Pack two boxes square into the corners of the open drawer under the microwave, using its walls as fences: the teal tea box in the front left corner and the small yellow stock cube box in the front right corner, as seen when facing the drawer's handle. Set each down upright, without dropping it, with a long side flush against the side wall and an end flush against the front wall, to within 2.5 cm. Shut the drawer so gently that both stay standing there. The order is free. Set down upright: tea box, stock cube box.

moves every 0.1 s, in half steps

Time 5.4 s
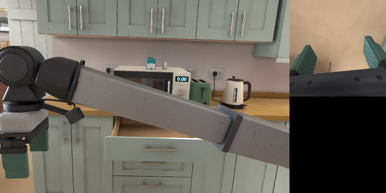C513 R442561351500600500508500400094e465519355

R500498500500500500485
R503488509500498503500
R505470523500496506500
R511458551500490508500
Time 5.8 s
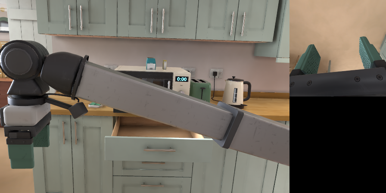C513 R442557354497600500510500401079e466517357

R518456578501484516500
R523460601501480521500
R527464608501478521500
R526470609503478520500
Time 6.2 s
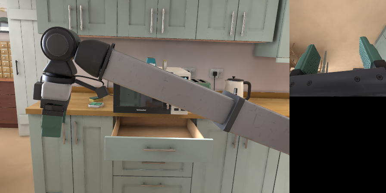C513 R446550371485599500523503403079e477510374

R526472609504480518500
R527472611506480517500
R527472611507480516500
R529472609507482513500
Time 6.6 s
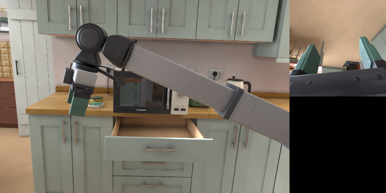C513 R453544397472596500538511408079e488507394

R529470609508482511500
R532468609508482509500
R530466608508482509500
R532466606508484506500
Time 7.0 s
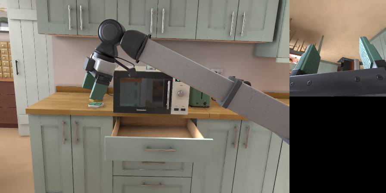C513 R459537419466594501548518414079e497502414

R532464606510484504500
R532462606510484501500
R532462606510484499500
R535464606510484499500
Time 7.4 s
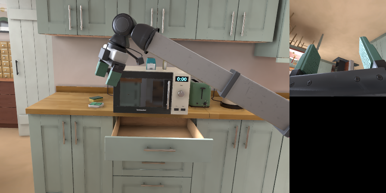C513 R466530441465594503558524422079e504496433

R535462606510484499500
R535462604510484496500
R533462605511486494500
R533462605511486494500
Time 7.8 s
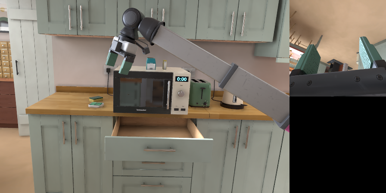C513 R473522463467594506567528431079e510489451

R535460606510484493500
R535460604510484493500
R533462605510484493500
R535464606511484492500
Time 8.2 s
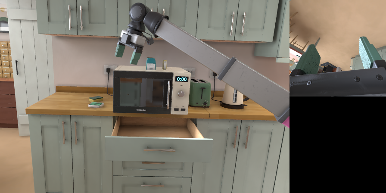C513 R480515485471595508576529441079e514481470

R535464606510484490500
R535466606510484490500
R535468606510484490500
R533470608510484490500
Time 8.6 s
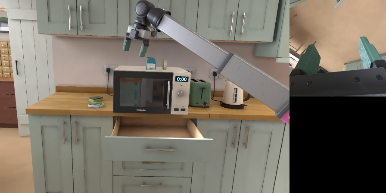C513 R488508508476596512584527453079e518474489

R533472608510484490500
R532476609511484489500
R533480611511484489500
R532486612511484489500
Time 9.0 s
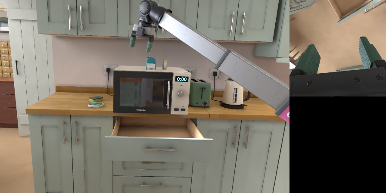C513 R495504531482597516591523465079e521469509

R532488612510486490500
R529492612510486490500
R529494612511484489500
R527498611510484487500
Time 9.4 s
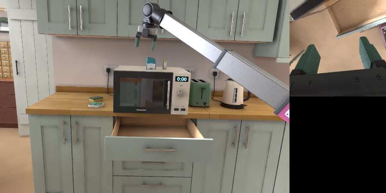C513 R501503555487597521596518477079e524467528

R529502612510486487500
R527506613509486489500
R526510612510486487500
R525512613510486487500
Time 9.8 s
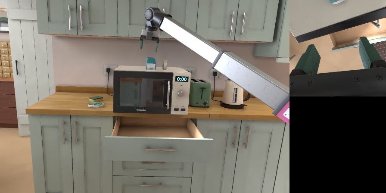C513 R506505579493596526599510488079e526469548

R523514612511486489500
R525516611510488490500
R522520608509488489500
R519518593507490490500
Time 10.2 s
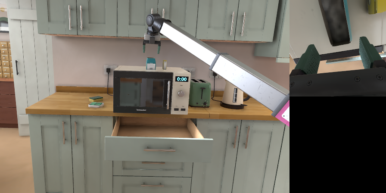C513 R511510602498595532600503497079e528473568

R515514572506492492500
R511506543506494494500
R503502517
hold
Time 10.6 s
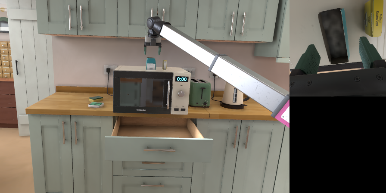C513 R513511610500594534600500501079e529475577

hold
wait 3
R497494494
hold
hold
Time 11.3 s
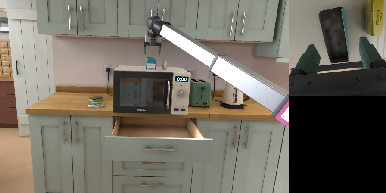C513 R513511610500594534600500501079e529475576

R500496497
hold
R500498497500500500496
R499512504
R497532511
R496548518500500500496
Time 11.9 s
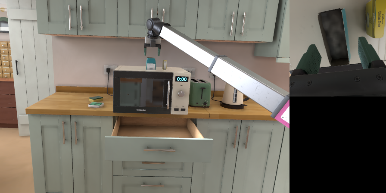C513 R513514611500594534600500501075e528478578

R496554521
R497548517500500500496
R498536513
R500516506
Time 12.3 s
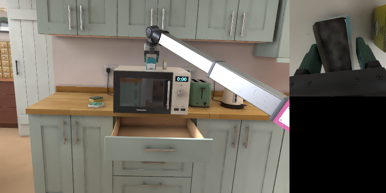C513 R512525615500594534600500501067e528487581

R499504501
R499498499500500500496
hold
R500496497500500500496
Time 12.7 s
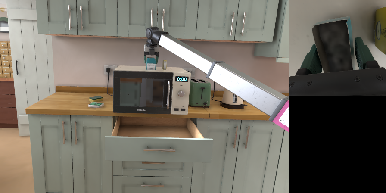C513 R512526616500594534600500501063e528488582

R500496497
R500496497500500500496
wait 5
R501496499
hold
hold
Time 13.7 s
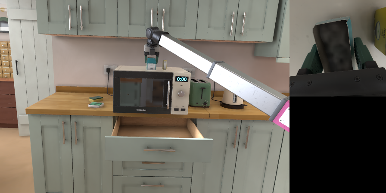C513 R512526616500594534600500501061e528488582

hold
R497480480
R495464460
R489456429
R484460407
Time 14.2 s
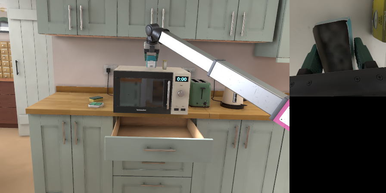C513 R511520608499594534600500501061e527484575

R480468391501500499500
R480476388
R477484385
R478490384
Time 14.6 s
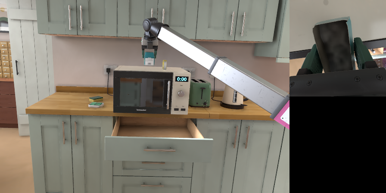C513 R508516589500594535600500501061e524480554

R475498384
R473506387501500501500
R471524394
R468544402
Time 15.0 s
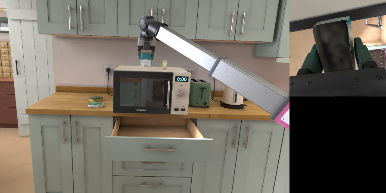C513 R502517566500594535600500501061e520483532

R468570425
R466590449500502500500
R468602470
R472606483
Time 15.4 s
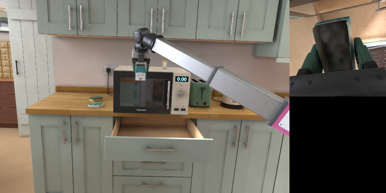C513 R495536552500593536600500500061e514499521

R475608491
R473610496
R473608498
R476608498
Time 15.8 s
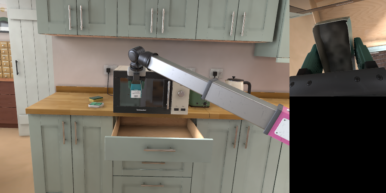C513 R490559551500593535600500500061e509520520

R476610498
R475610497
R476608496
R477608494497500500500
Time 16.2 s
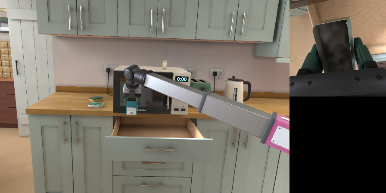C513 R485583550500593535600500500061e505542520

R476608493
R475608491
R473608490
R475608488
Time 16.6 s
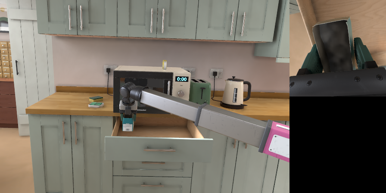C513 R480606549500594534600500500061e501563519

R476602487
R479594484
R483576486
R487554487
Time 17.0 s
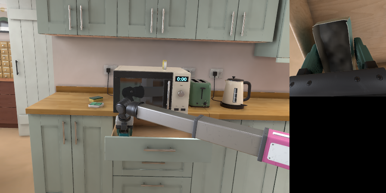C513 R475626547500594534600500500061e496581517

R493526493
hold
hold
hold
R499498496
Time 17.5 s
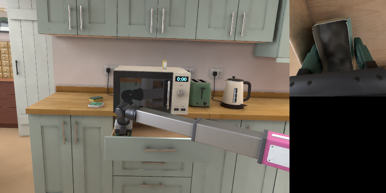C513 R474630546500594534600500500061e496584516

R497500494
R496500493
R496500493
R496502490
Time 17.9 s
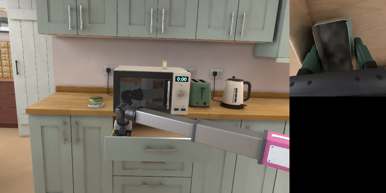C513 R474631545500594534600500500061e495585516

R496502490
R494502491
R494500491
R496502493
